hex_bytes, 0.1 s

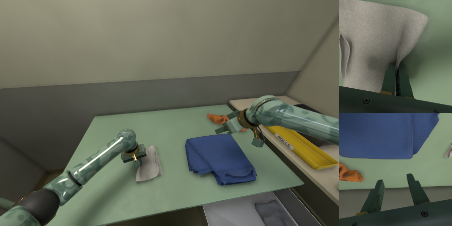R 242 378 364, -26 85 46, -87 0 -49, 44. L -165 592 319, 10 99 3, -95 10 -28, 5. Base. Head -8 38. Camera 1406, 0 62 79, 100 0 0

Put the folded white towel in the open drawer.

80080080080080080099E7F47F57C17F480C81BF3A800800800800800
